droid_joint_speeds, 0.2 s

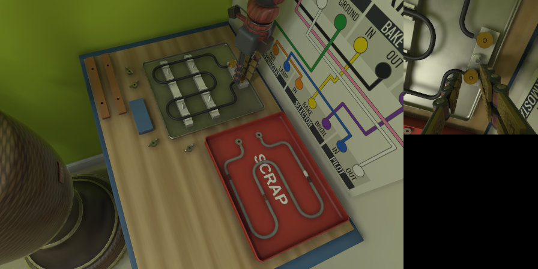R joints -9 45 21 58 0 56 73, 775 120 64, 0 0 -100, 90 44 0, 30. Torso joints 261. Camera 473 -305 651, 19 41 -89, 95 -30 7

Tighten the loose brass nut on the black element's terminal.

[0.00, 0.01, 0.00, -0.01, 0.00, 0.01, 0.00, 0.91, 0.000]
